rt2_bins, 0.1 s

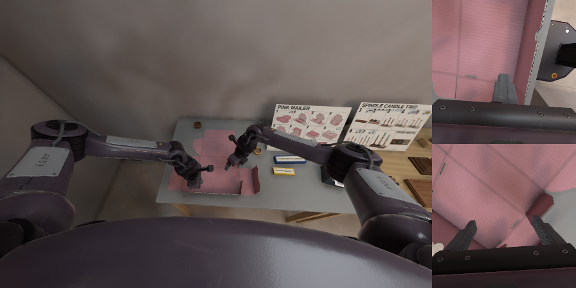R 482 -74 104, 3 18 -98, 67 -74 -12, 98. L 372 97 104, 6 -19 -98, -100 -7 -5, 0. Base. Camera 127 4 823, 55 3 -83, 5 -100 0

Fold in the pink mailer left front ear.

0 123 131 126 130 126 143 28 118 131 128 130 121 141 255 128 128 128
